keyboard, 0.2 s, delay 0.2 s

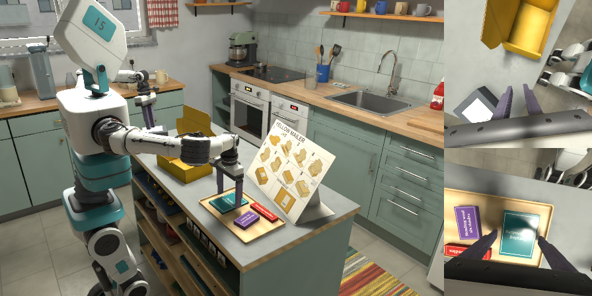R 26 775 1161, 0 100 0, -58 0 82, 112. L -378 646 1644, 12 98 -13, -38 -8 -92, 30. Base. Camera 808, 0 43 90, 100 0 0

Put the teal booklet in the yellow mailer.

R> f2
